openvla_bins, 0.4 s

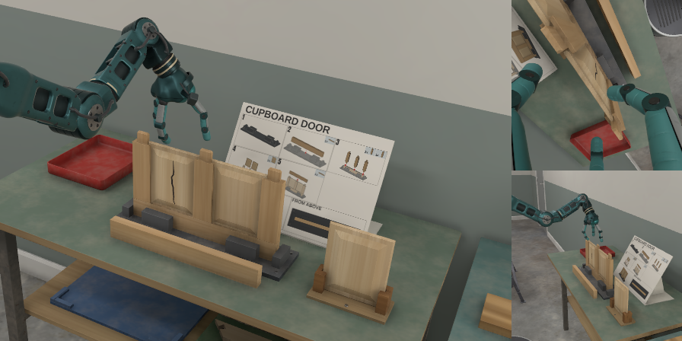R -195 -85 1516, -7 89 46, -99 -2 -10, 103, tips 0 -80 153, 20 12 153, -67 38 152. Base. Camera 905, 7 -89 -46

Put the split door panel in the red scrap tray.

125 166 149 128 128 128 178 128 128 128 128 128 128 128 128 128 128 128 128
